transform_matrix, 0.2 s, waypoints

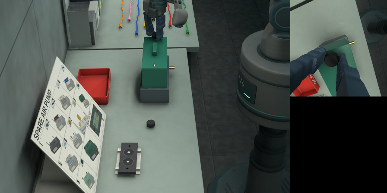R 438 -240 181, 0 0 -100, -56 83 0, 29. Camera 965 1348 1146, -22 -77 -60, -95 30 -2
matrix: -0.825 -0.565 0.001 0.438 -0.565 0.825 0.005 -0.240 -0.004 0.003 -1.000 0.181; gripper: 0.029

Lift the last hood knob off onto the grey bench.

matrix: -0.417 -0.909 -0.005 0.434 -0.909 0.417 -0.002 -0.245 0.004 0.004 -1.000 0.182; gripper: 0.001
